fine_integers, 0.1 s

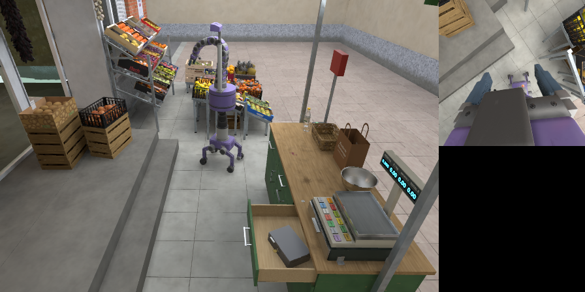R 436 2 661, 43 0 -90, 0 -100 0, 94. Base. Camera -1400 2968 1589, 37 -76 -53, -90 -44 0
43590,214,66116,30604,17,6887,9400,0,0,0

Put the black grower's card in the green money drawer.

43576,180,66125,30607,15,6897,9400,1540,662,-81
